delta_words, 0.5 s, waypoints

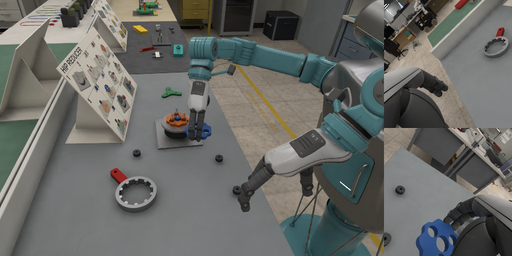R 32 440 610, 0 100 0, -22 0 -98, 67, tips 15 6 124, 24 88 125, 7 88 125. L 156 349 294, -1 100 0, 98 1 20, 96, tips 15 12 123, 21 -106 124, 4 -106 125. Base. Camera 1409, 2 58 81, 100 -3 0

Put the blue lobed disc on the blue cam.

R left 58 down 7 away 118 tipaway 0 close 15t500509500i499496500m500495500 L right 0 tipaway 0
